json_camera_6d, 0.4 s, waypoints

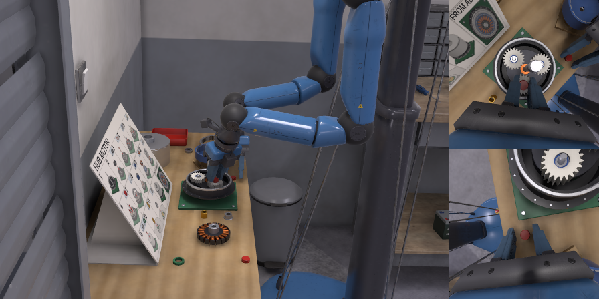R 28 79 1840, -2 100 4, -100 -2 -3, 36. L -29 74 1683, -24 71 66, 83 -19 52, 20. Base. Camera 838, 3 -91 -41
{"right": {"position": [0.028, 0.079, 1.840], "rotation": [0.026, 0.038, -0.999, -0.999, -0.022, -0.027], "gripper": 0.036}, "left": {"position": [-0.029, 0.074, 1.683], "rotation": [-0.495, -0.675, 0.547, 0.835, -0.194, 0.515], "gripper": 0.020}, "base": [0.000, 0.000, 0.000]}

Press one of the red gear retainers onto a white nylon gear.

{"right": {"position": [0.027, 0.079, 1.840], "rotation": [0.033, 0.043, -0.999, -0.999, -0.022, -0.034], "gripper": 0.036}, "left": {"position": [-0.029, 0.084, 1.689], "rotation": [-0.498, -0.669, 0.552, 0.835, -0.199, 0.513], "gripper": 0.000}, "base": [0.000, 0.000, 0.000]}
